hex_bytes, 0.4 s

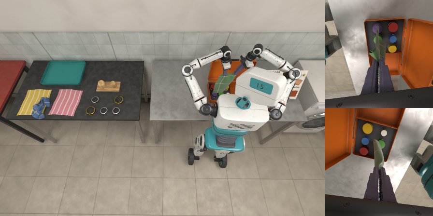R 604 1155 974, -27 96 -3, 9 0 -100, 4. L 513 1155 966, 27 96 2, -8 1 100, 4. Base. Camera 1530, -1 87 48, 100 1 0

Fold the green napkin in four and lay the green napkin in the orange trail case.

7F97F9806800800800F3A80B8037FD800800800F437FF7FF7FC
